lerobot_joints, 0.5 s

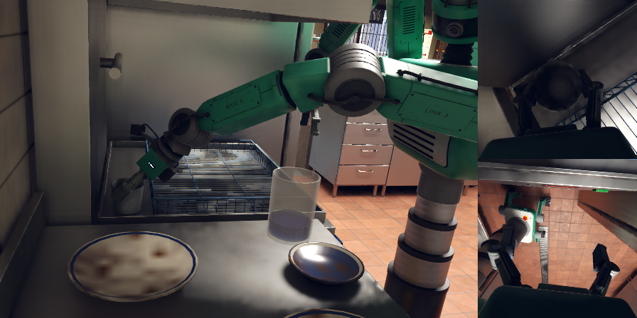R joints 170 -13 -6 144 28 -30 -28, 294 -289 105, 0 0 -100, 0 -100 0, 116. L joints 105 -4 29 50 -57 -22 -146, 799 79 22, 64 -16 -75, -25 -97 -1, 64. Torso joints 256. Base. Camera 656 966 390, -11 -95 -30, -99 9 9
{"right_j1.pos": 169.8, "right_j2.pos": -12.9, "right_j3.pos": -5.7, "right_j4.pos": 143.9, "right_j5.pos": 28.2, "right_j6.pos": -29.8, "right_j7.pos": -28.4, "right_grip.pos": 100, "left_j1.pos": 105.1, "left_j2.pos": -4.2, "left_j3.pos": 29.1, "left_j4.pos": 49.5, "left_j5.pos": -56.5, "left_j6.pos": -22.2, "left_j7.pos": -146.2, "left_grip.pos": 55, "t1.pos": 255.6, "forward.pos": 0.0, "left.pos": 0.0, "turn_left.pos": 0.0}

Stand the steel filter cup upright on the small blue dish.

{"right_j1.pos": 169.8, "right_j2.pos": -12.9, "right_j3.pos": -5.7, "right_j4.pos": 144.0, "right_j5.pos": 28.2, "right_j6.pos": -29.8, "right_j7.pos": -28.4, "right_grip.pos": 100, "left_j1.pos": 108.7, "left_j2.pos": -3.2, "left_j3.pos": 30.2, "left_j4.pos": 51.9, "left_j5.pos": -55.8, "left_j6.pos": -23.8, "left_j7.pos": -146.7, "left_grip.pos": 47, "t1.pos": 255.7, "forward.pos": -0.1, "left.pos": 0.0, "turn_left.pos": 0.0}
